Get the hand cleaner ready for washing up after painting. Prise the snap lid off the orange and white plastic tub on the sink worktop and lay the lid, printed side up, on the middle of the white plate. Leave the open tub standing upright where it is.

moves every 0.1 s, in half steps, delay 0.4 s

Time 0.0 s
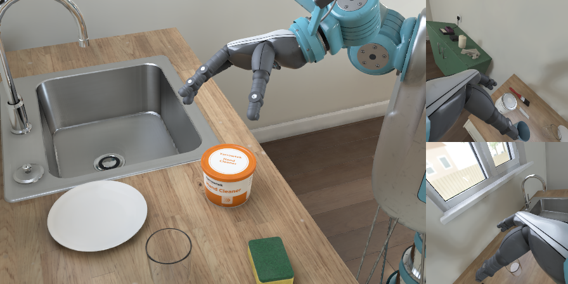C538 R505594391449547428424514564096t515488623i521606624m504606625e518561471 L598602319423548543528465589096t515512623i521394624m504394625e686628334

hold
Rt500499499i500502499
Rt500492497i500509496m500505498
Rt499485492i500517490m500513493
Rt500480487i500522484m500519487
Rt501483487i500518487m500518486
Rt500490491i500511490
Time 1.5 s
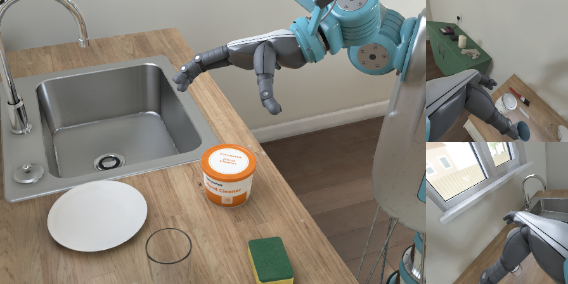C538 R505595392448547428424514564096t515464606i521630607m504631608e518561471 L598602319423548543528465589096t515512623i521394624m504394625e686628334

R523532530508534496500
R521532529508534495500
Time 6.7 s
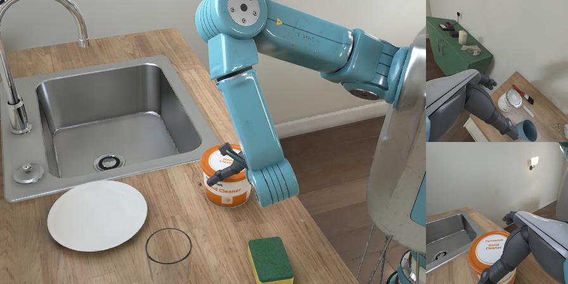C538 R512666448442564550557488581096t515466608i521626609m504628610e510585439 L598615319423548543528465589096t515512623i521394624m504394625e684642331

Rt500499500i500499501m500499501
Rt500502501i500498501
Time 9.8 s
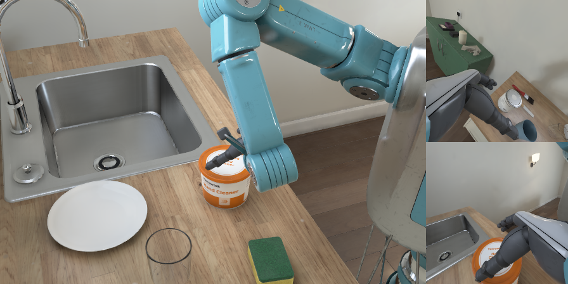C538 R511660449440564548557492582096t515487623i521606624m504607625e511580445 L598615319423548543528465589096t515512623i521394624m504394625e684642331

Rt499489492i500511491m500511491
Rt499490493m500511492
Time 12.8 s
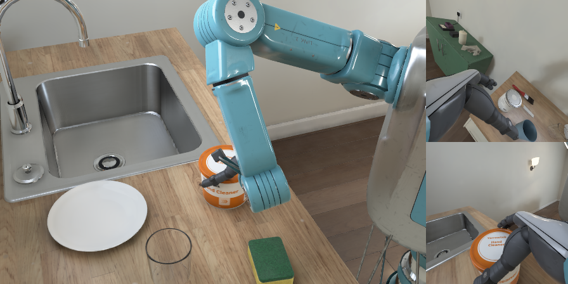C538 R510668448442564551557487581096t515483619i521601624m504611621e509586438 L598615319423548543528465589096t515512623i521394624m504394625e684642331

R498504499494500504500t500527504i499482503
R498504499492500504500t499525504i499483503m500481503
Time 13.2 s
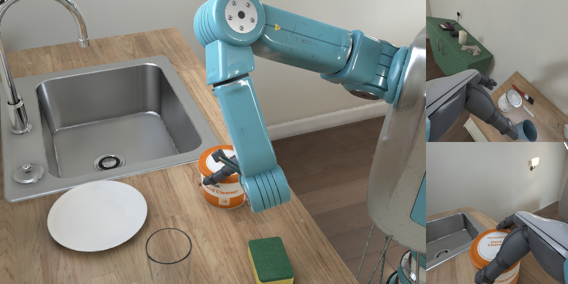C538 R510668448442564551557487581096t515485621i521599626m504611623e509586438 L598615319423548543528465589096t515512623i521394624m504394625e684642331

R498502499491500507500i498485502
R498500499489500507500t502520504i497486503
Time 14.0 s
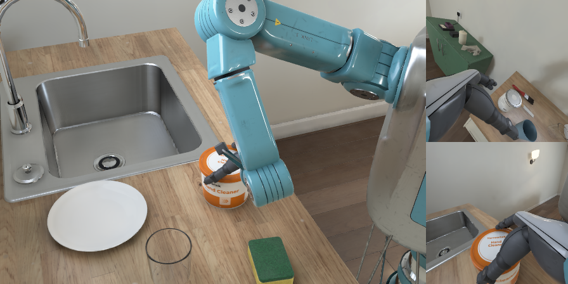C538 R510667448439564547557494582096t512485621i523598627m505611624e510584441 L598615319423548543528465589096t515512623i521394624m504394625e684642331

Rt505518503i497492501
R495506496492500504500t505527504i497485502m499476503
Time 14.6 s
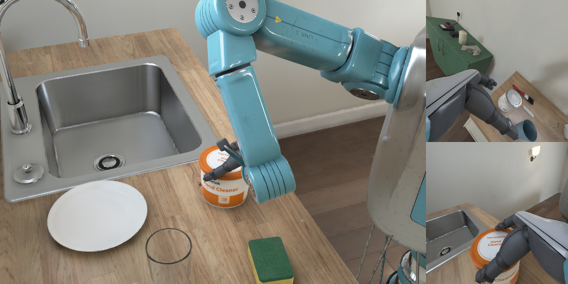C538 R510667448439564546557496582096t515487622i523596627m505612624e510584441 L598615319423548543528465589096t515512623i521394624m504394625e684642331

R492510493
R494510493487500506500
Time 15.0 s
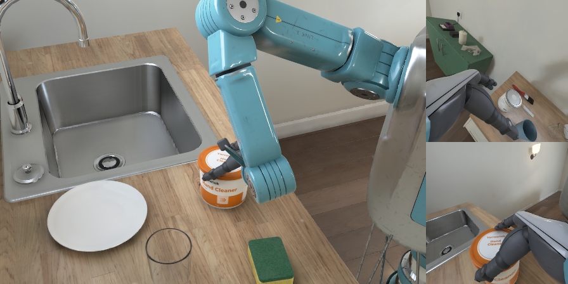C538 R510667447437563545557498582096t516487622i524596627m505612624e510584441 L598615319423548543528465589096t515512623i521394624m504394625e684642331

R495508496494500500500
R495506496500500496500t503524503i495483502m499478503
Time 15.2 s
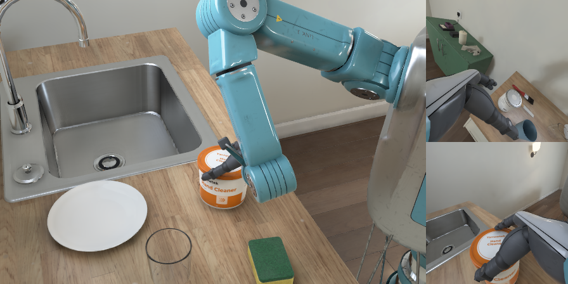C538 R509667447437563545557499582096t517487622i524596627m505612624e510584441 L598615319423548543528465589096t515512623i521394624m504394625e684642331

R496506499504502495500t502515502i495490501m499481503
R498506499504502495500t500506501i496498500m500483503
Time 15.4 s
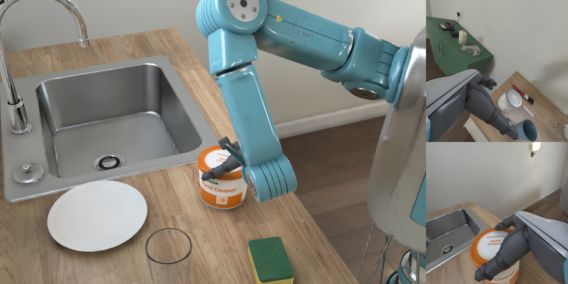C538 R509667447436563544557500582096t517488622i524596627m505613624e510583441 L598615319423548543528465589096t515512623i521394624m504394625e684642331

R499506502504500495500t497503500i496502499m501484503
R501504503503500497500t494500499i497504499m503485503
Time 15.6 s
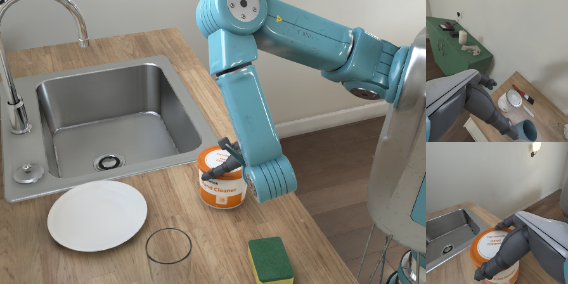C538 R509667447438564545557497582096t518488623i523596627m504613623e510584440 L598615319423548543528465589096t515512623i521394624m504394625e684642331

R501500503501500498500t494499499i498506498m502487502
R499496502t497499499i499507498m502488502
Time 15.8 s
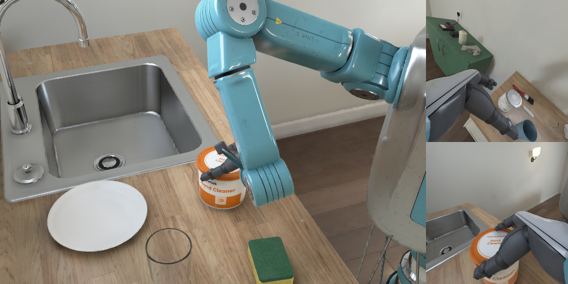C538 R509667446440564548557493582096t521489623i522594627m503614623e510585439 L598615319423548543528465589096t515512623i521394624m504394625e684642331

R500492500t499502500i500501500m501486502
R500492500t500513503i500495501m501483502
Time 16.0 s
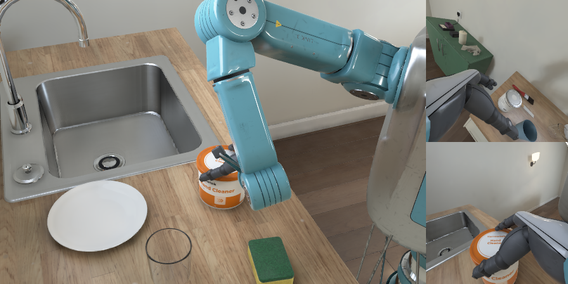C538 R509667447441564550557489582096t519488622i521595627m503614624e510585438 L598615319423548543528465589096t515512623i521394624m504394625e684642331

R501490498t502525505i500485502m501480502
R501488498t503532505i500481502m502478502
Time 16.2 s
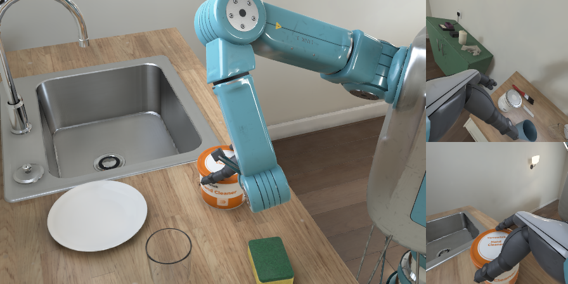C538 R509667447442564550557488581096t515485621i520598627m504612624e509585438 L598615319423548543528465589096t515512623i521394624m504394625e684642331

Rm502476502
Rt498529504i500494501m502473502
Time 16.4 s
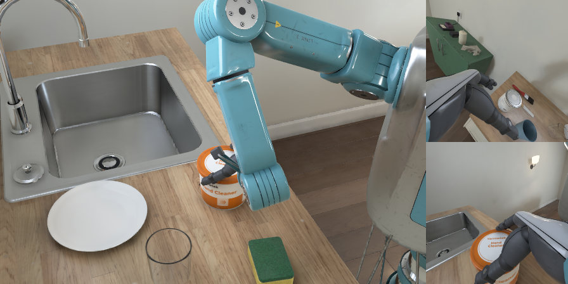C538 R509667447441564549557489581096t514483620i520598627m503611624e510585439 L598615319423548543528465589096t515512623i521394624m504394625e684642331

Rt497528503i500499500
Rt496524503i499502500m502479502
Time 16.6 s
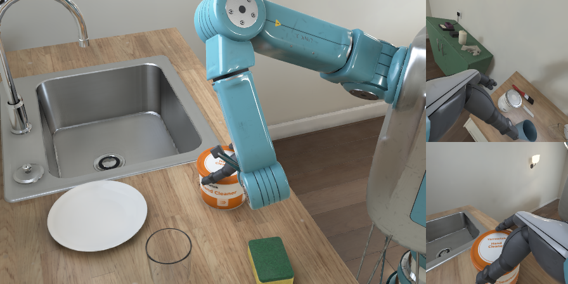C538 R509666447441564550557489582096t516486622i520589628m503612624e510584439 L598615319423548543528465589096t515512623i521394624m504394625e684642331

Rt496515502i500509499m502482502
R502498501503500503500t495505500i500516497m502484502
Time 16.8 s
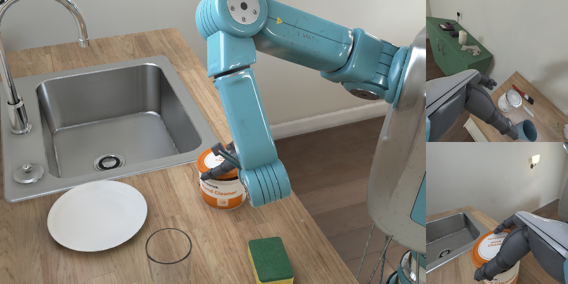C538 R509665447441564549557489582095t518488622i521583629m503613624e510584440 L598615319423548543528465589096t515512623i521394624m504394625e684642331

R502494501505500508500t496501500i500516497m502484503
R500492500507500509500t497499499m502485503
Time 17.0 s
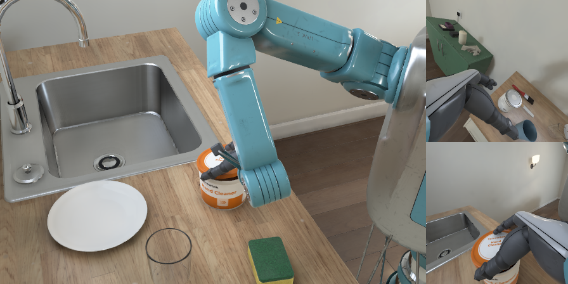C538 R509665446441564549557489582094t517488623i521582629m503613624e510584440 L598615319423548543528465589096t515512623i521394624m504394625e684642331

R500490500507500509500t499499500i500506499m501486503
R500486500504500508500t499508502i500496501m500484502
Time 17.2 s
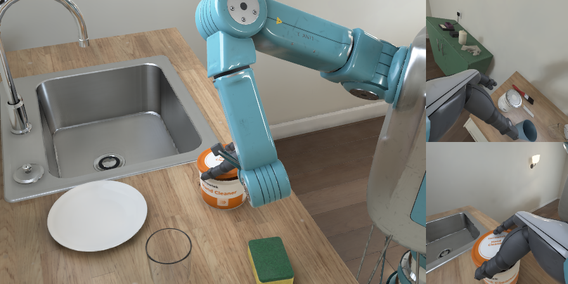C538 R509665447441564549557489582096t517490623i521586629m503615623e510584439 L598615319423548543528465589096t515512623i521394624m504394625e684642331

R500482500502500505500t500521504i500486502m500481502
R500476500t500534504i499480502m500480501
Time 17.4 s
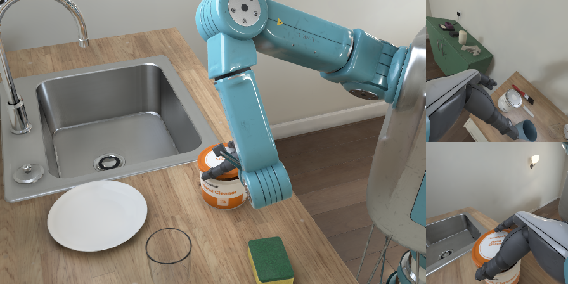C538 R509664447439560551557490581096t515486622i521595627m504613624e511584437 L598615319423548543528465589096t515512623i521394624m504394625e684642331

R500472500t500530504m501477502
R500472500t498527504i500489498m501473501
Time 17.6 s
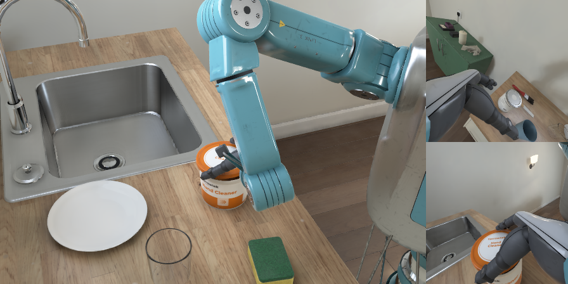C538 R509663447437557552557489581096t515483621i521599626m505610624e511583436 L598615319423548543528465589096t515512623i521394624m504394625e684642331

R499476502t497517504i500501499m502474503
Rt497510503i500510498m502476503
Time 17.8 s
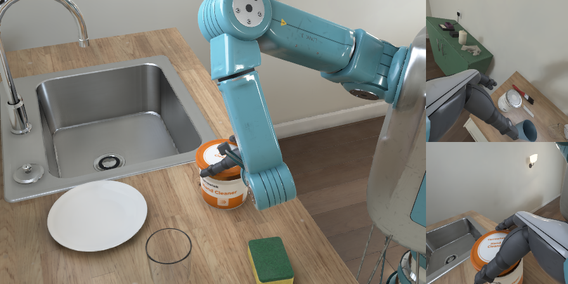C538 R509661447436556553558490581096t516487622i521590628m504612624e512581436 L598615319423548543528465589096t515512623i521394624m504394625e684642331

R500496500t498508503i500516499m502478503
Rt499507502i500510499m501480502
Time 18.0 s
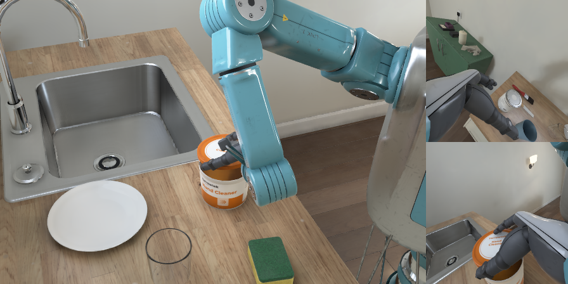C538 R509658447436556553558490581092t516491623i521581629m503615623e513579438 L598615319423548543528465589096t515512623i521394624m504394625e684642331

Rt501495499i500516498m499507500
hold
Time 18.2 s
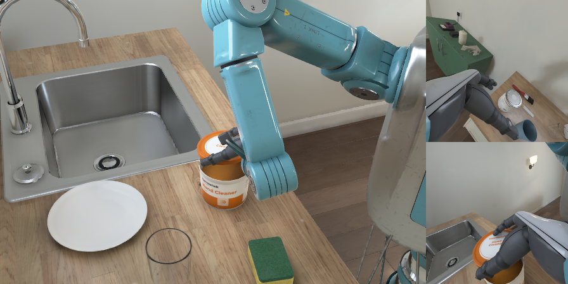C538 R509655447436556553558490581093t515488623i521579627m504614623e513578439 L598615319423548543528465589096t515512623i521394624m504394625e684642331

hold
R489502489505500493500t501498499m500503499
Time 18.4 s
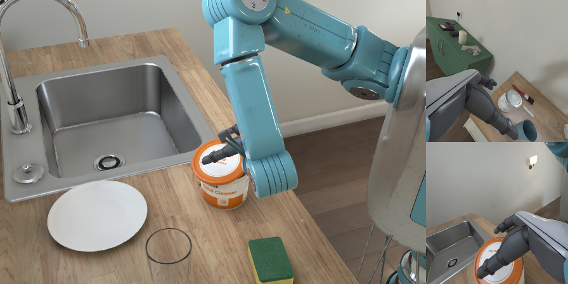C538 R509655447436556553558490581080t514496625i521590627m505594626e513578439 L598615319423548543528465589096t515512623i521394624m504394625e684642331

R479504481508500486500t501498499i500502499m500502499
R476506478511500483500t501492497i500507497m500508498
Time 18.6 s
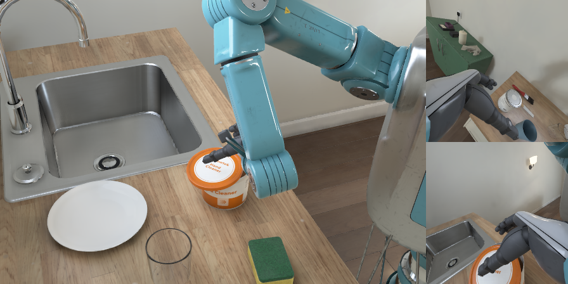C538 R509655447436556553558490581090t514493625i521598626m505598626e513578439 L598615319423548543528465589096t515512623i521394624m504394625e684642331

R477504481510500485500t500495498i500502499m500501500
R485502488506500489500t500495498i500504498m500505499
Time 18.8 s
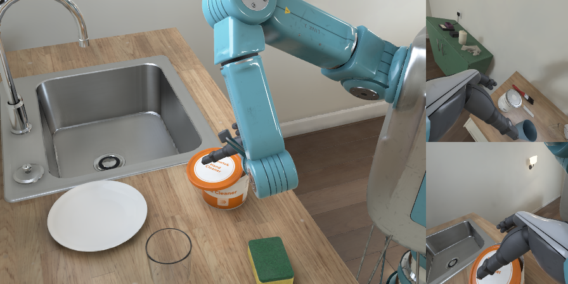C538 R509655447436556553558489581096t515491624i521603625m504603626e513579439 L598615319423548543528465589096t515512623i521394624m504394625e684642331

Rt500493496i500507496m500508496
Rt498490494i500511493m500512493
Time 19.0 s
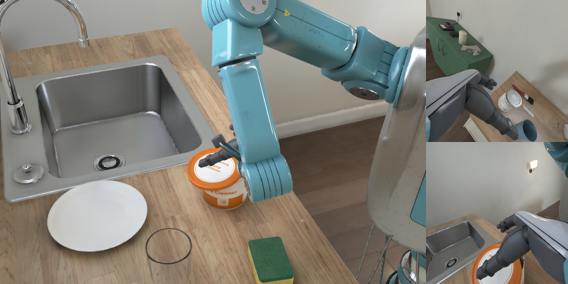C538 R506656444440558555557483580096t515490623i521604625m504604625e512580437 L598615319423548543528465589096t515512623i521394624m504394625e684642331

hold
Rt500495497
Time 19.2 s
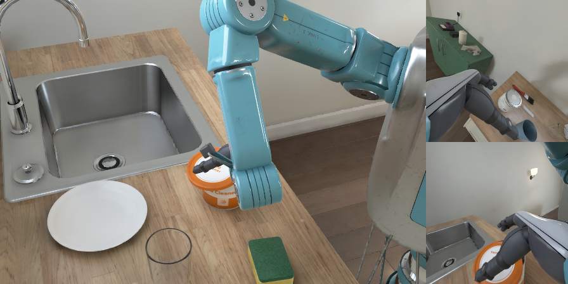C538 R504656443443559557556477580096t515485622i521607623m504607624e512581436 L598615319423548543528465589096t515512623i521394624m504394625e684642331

R500504500
R500520500
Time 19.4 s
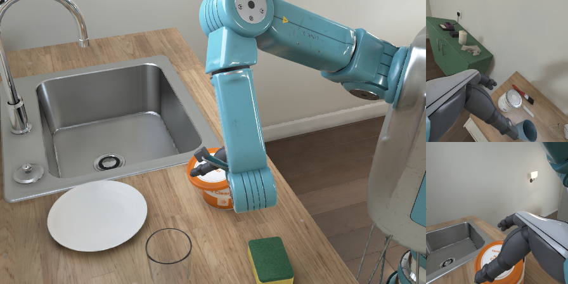C538 R504656442444560557556476579096t516482620i521611621m504612622e512581436 L598615319423548543528465589096t515512623i521394624m504394625e684642331

R500536500
R500538500
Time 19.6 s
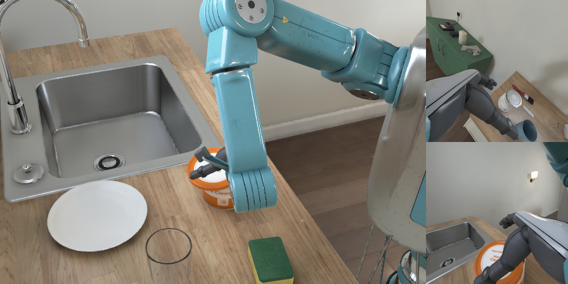C538 R504656442444560557556476580096t514476616i521617617m504618618e512581436 L598615319423548543528465589096t515512623i521394624m504394625e684642331

R500532500
R500524500
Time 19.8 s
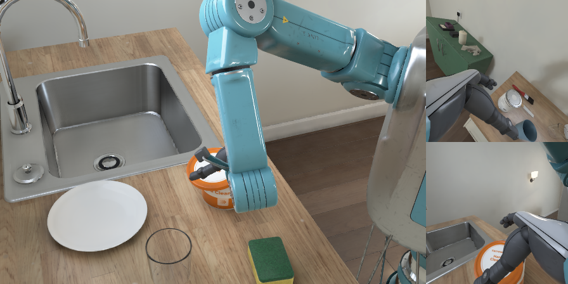C538 R504657442444560557556476580096t515475616i521618616m504619618e512583435 L598615319423548543528465589096t515512623i521394624m504394625e684642331

R500518500
R500512500
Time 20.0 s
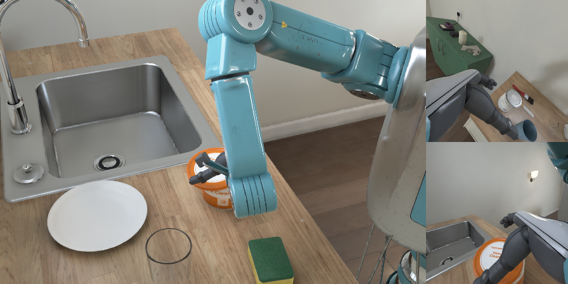C538 R504661443444559557556476580096t515475616i521618616m504619618e511585433 L598615319423548543528465589096t515512623i521394624m504394625e684642331

hold
R500502500
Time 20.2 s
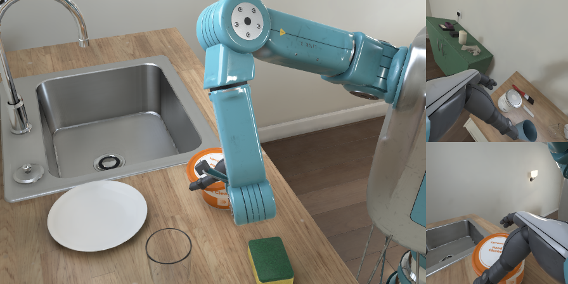C538 R504664443444559557556476579096t515475616i521618616m504619618e510587431 L598615319423548543528465589096t515512623i521394624m504394625e684642331

hold
hold
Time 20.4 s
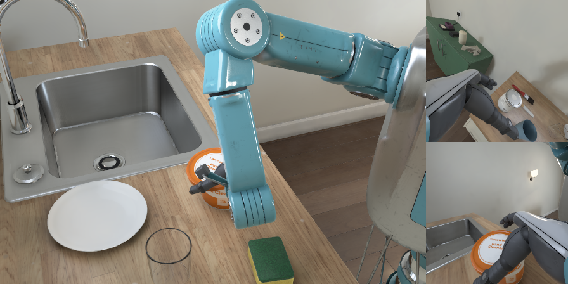C538 R504666442444559557556476580096t515475616i521618616m504619618e510588431 L598615319423548543528465589096t515512623i521394624m504394625e684642331

R500502500501500503500t500502501i500501499m500499500
R503504499504500506500t500506503i500498501m500497501
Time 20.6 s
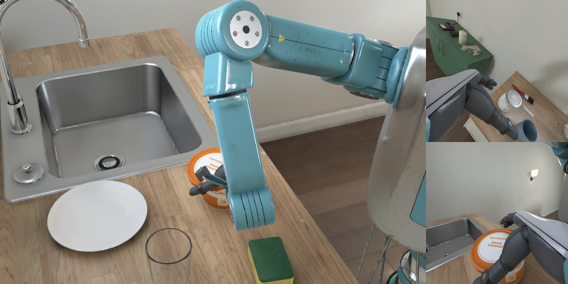C538 R504667442444560557556476580096t515475616i521618616m504619618e510588431 L598615319423548543528465589096t515512623i521394624m504394625e684642331

Rt500501501i500500501m500498502
Rt500506504i500494505m500493505
Rt500503501i500491506m500496503
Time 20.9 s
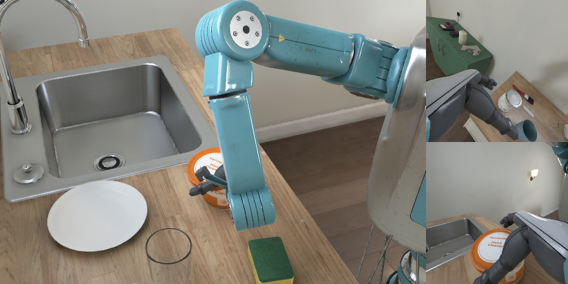C538 R504667443443559557556476580096t515475616i521618616m504619618e510588430 L598615319423548543528465589096t515512623i521394624m504394625e684642331

Rt500503501i500494504m500495503
Rt500501500i500494503m500495503
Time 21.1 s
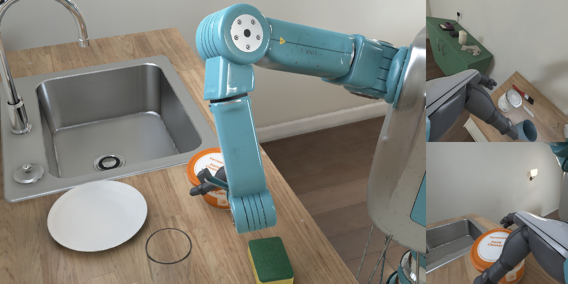C538 R504667442442557558556476579096t515479618i521617617m504617618e511589429 L598615319423548543528465589096t515512623i521394624m504394625e684642331

hold
Rt500501501m500500499
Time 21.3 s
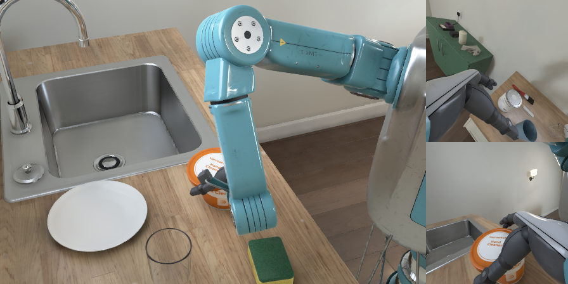C538 R504667442442557558556476579096t515480619i521614620m504613621e511589429 L598615319423548543528465589096t515512623i521394624m504394625e684642331

Rt500508502i500492502m500496500
Rt500521505i500485504m500492501
